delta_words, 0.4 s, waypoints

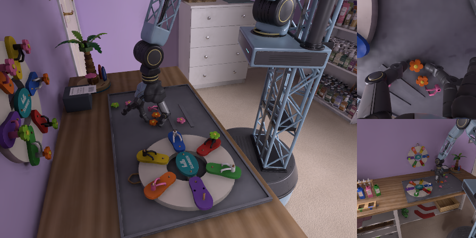R -102 549 783, 0 100 0, -88 0 48, 44, tips 0 -35 176, 30 125 156, 0 32 178, -30 123 159. Camera 579, 0 57 82, 100 -1 0

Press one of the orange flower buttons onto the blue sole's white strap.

R right 0 close 27t500512500i500501500m500489500r500502498
